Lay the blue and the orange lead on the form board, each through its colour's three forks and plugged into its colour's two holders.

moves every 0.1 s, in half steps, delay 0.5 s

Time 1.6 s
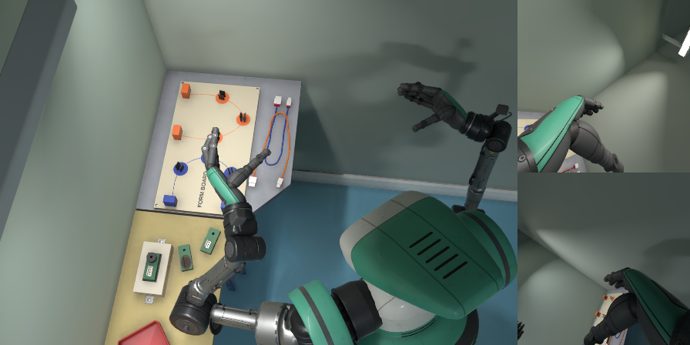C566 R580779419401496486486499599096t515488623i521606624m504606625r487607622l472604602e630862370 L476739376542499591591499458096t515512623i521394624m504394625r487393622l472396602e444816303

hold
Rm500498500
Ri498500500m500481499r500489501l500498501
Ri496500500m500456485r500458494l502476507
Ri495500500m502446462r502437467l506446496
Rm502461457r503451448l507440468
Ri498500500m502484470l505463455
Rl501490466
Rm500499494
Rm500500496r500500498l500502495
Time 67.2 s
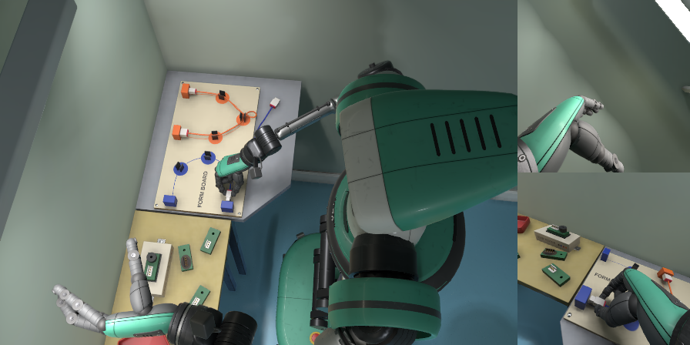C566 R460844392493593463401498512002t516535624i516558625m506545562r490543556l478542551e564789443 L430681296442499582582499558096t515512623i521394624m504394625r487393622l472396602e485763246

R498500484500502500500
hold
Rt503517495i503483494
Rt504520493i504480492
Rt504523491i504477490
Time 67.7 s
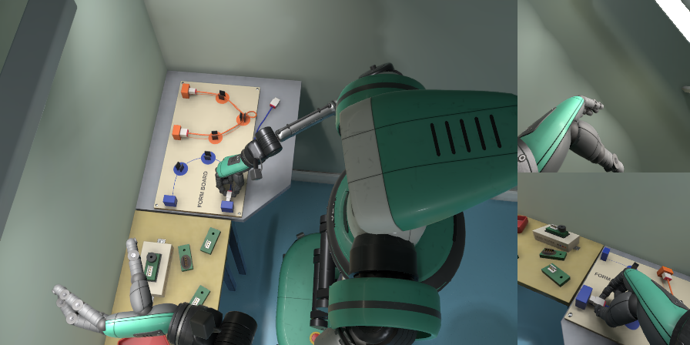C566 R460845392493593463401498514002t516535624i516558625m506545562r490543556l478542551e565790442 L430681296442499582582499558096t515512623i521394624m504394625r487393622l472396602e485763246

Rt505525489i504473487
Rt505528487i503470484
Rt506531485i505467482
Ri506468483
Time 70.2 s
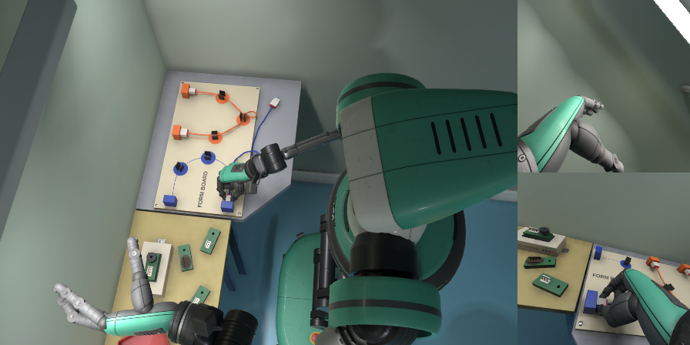C566 R460845388485593467407497536000t512538623i516559626m506545562r490543556l478542551e570799428 L431681296442499582582499558096t515512623i521394624m504394625r487393622l472396602e485763246

hold
hold
hold
hold
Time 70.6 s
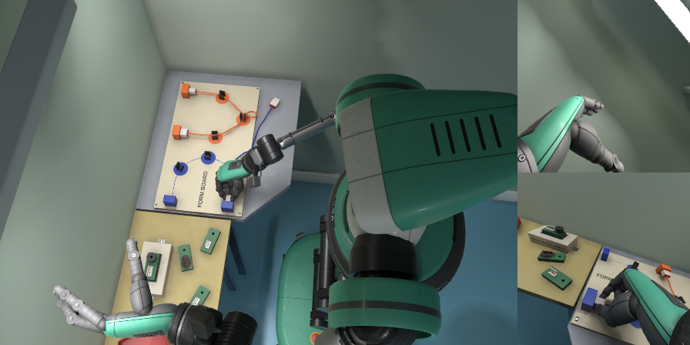C566 R460845389490593464402498520001t516536624i516558625m506545562r490543556l478542551e566794436 L430681295442499582582499558096t515512623i521394624m504394625r487393622l472396602e485763246

Rt505517494i503482493
Rt500499500i500499500
Ri500501500
Rt501499500i500501500
R500500500t501499500i500502500
Rt501498500i500502500
Rt500493500i499506500m500499504r500499504l500499503
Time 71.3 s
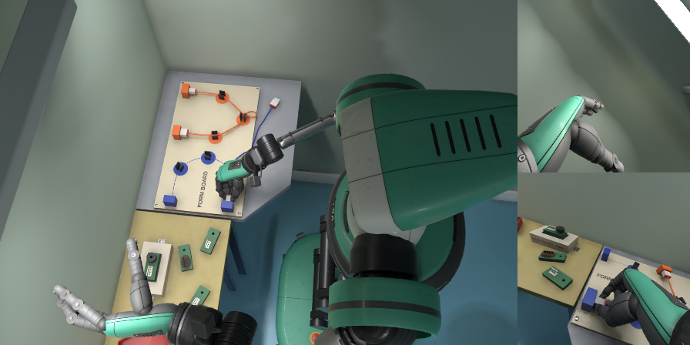C566 R460845389490593464402497520001t516536624i516559625m506545562r490543556l478542551e566794437 L430681296442499582582499558096t515512623i521394624m504394625r487393622l472396602e485763246

Ri499504500
Rt499496500m500499507r500498507l501498505
Rm500500503l500499503
Rm500498505r500501503l500500503
Rm500499504r500500502l500500502
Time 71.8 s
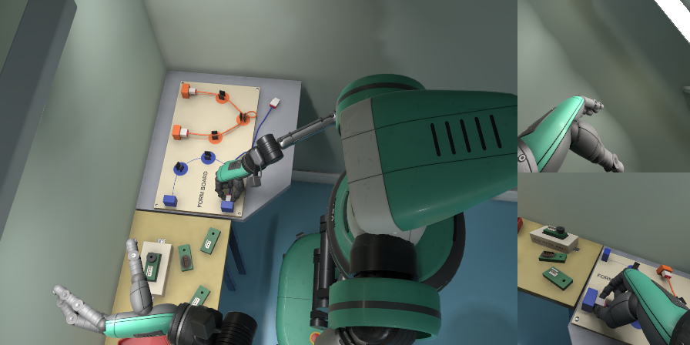C566 R460845389490593464402498520006t516533624i516562626m506545562r490543556l478542551e566794437 L430681295442499582582499558096t515512623i521394624m504394625r487393622l472396602e485763246

Rr500500502
Rm500500502l501500501
Rm500501502l501500501
R500492500r500499501
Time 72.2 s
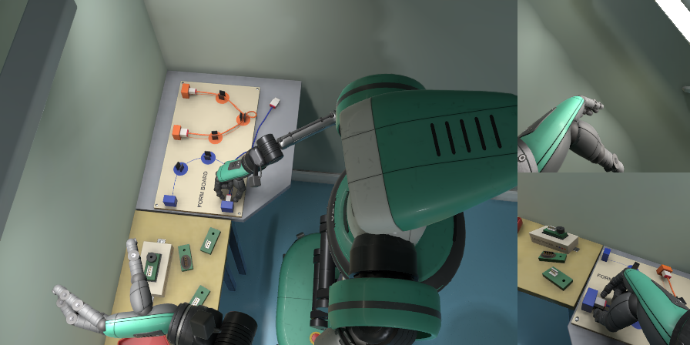C566 R460845389490593464402498520013t515527624i515566626m506544568r490541563l478540556e566794437 L430681295442499582582499558096t515512623i521394624m504394625r487393622l472396602e485763246

R501482503
R503470509500504500500t500496500i500504499l500499501
R507460519498514499500
R510466528498524499500t500497500i500503500
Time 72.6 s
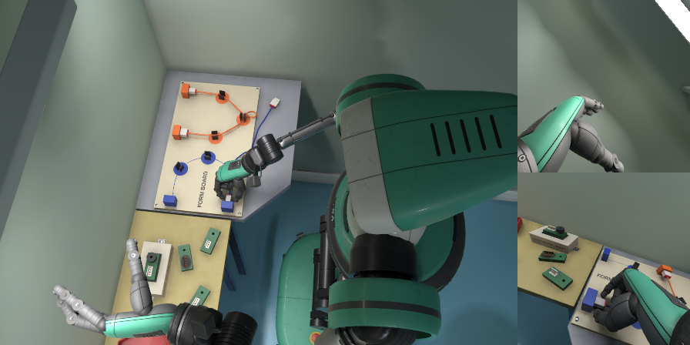C566 R460845389490593464402498520012t515527624i515566626m507542573r490541565l478540558e566794437 L430681295442499582582499558096t515512623i521394624m504394625r487393622l472396602e485763246

R513482538500532500500
R515492542500538500500e538508472
R515496542500540500500
R514498543500538500500
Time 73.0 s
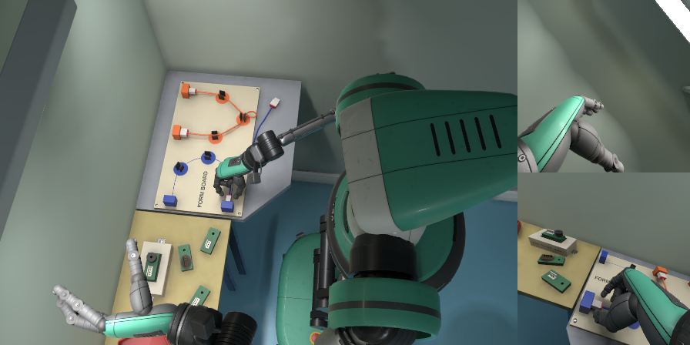C566 R461840390489593464403498523016t515525624i515568625m507543574r490540566l478539559e567793438 L430681295442499582582499558096t515512623i521394624m504394625r487393622l472396602e485763246

R514498543500538500500
R514498541500538500500
R514498541501538498500
R514496541501538498500
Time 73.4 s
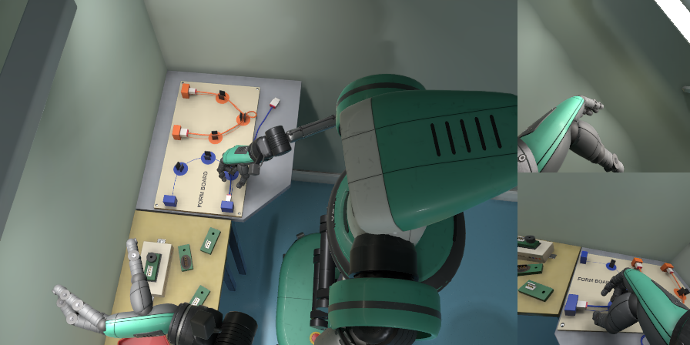C566 R463836398481593467411498546018t515523624i515570626m507543574r490540566l478539559e574794434 L430681295442499582582499558096t515512623i521394624m504394625r487393622l472396602e485763246

R515496542500538500500
R515498542500538500500e506510463
R514498541501538498500e499512466
R512498539501538498500e495514465
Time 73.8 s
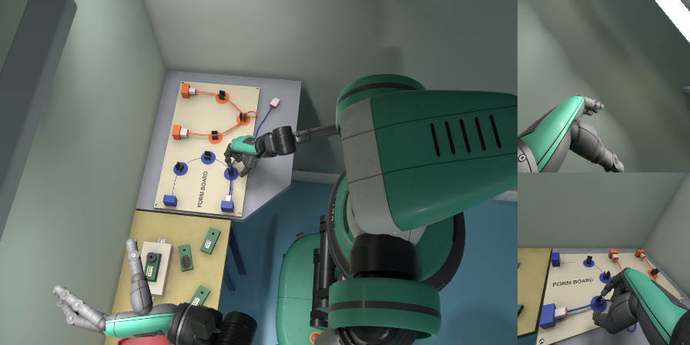C566 R466836408472592474428498570018t515523624i515570626m507543574r490540566l478539559e581796425 L430681296442499582582499558096t515512623i521394624m504394625r487393622l472396602e485763246

R512498539500538500500e493514464
R512498539500540500500e489514466
R513498538501540498500e484512474
R513498535501538498500e481508497
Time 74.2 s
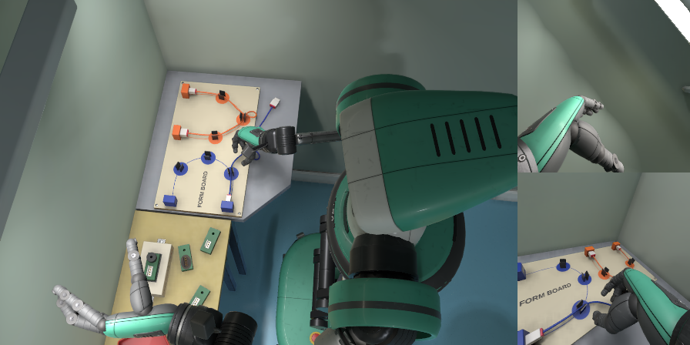C566 R469835418466592482451499587018t515523624i515570626m507543574r490540566l478539559e583799416 L430681295442499582582499558096t515512623i521394624m504394625r487393622l472396602e485763246

R512500532500538500500e480508501
R513500531500538500500e477510502
R513500528501538498500e474510507
R511500527501538498500e470510501
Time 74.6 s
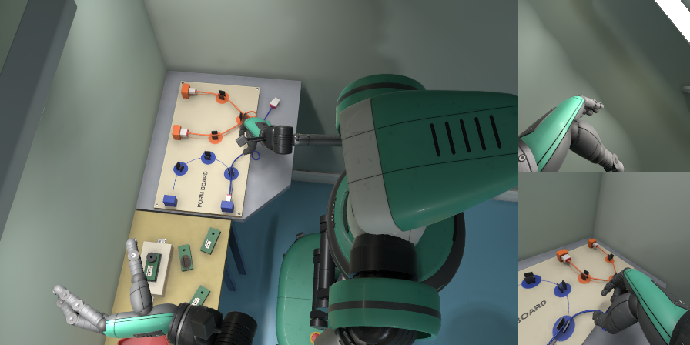C566 R472835427462592493479499598018t515523624i515570626m507543574r490540566l478539559e582802409 L430681295442499582582499558096t515512623i521394624m504394625r487393622l472396602e485763246

R511502527500538500500e469510499
R511502527500538500500e471508504
R511500527500538500500e467508502
R509500526500538500500
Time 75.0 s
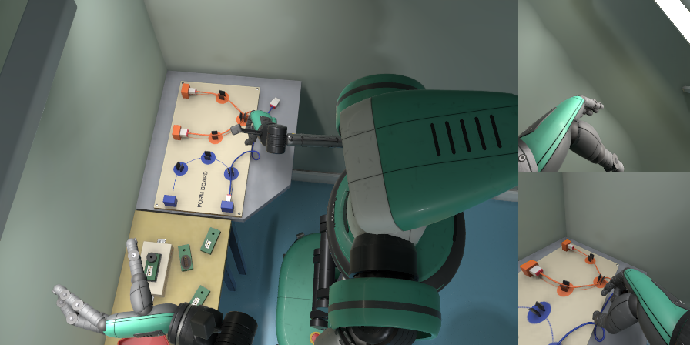C566 R475835434462592504508499600018t515523624i515570626m507543574r490540566l478539559e577804408 L430681296442499582582499558096t515512623i521394624m504394625r487393622l472396602e485763246

R509502526501538498500
R511500527501538498500
R511500527500538500500
R509502526500538500500
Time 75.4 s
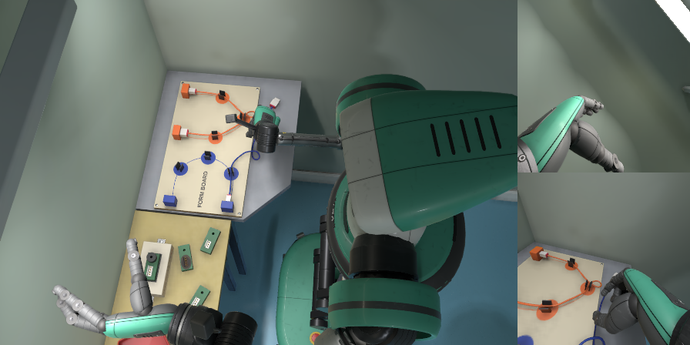C566 R478835441464592515536499593018t515523624i515570626m507543574r490540566l478539559e571806408 L430681295442499582582499558096t515512623i521394624m504394625r487393622l472396602e485763246

R508500527500538500500
R510500528500538500500e460502499
R510500528500538500500e461502498
R508500527500538500500e452502478
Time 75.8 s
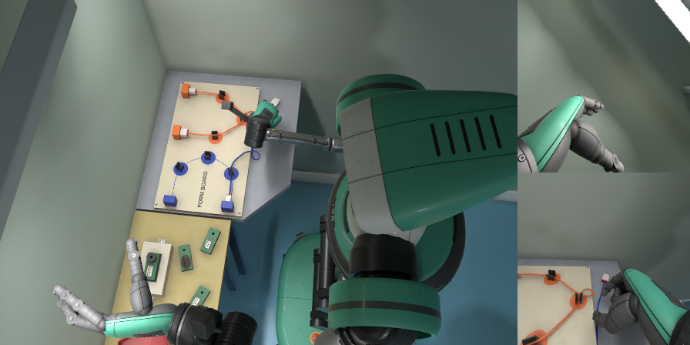C566 R481835447470592525561499579018t515523624i515570626m507543574r490540566l478539559e563808405 L430681295442499582582499558096t515512623i521394624m504394625r487393622l472396602e485763246

R508502524500538500500e445502460
R507502519501536498500e441498455
R506502516503536499500e439492459
R506502516502538501500e437488465
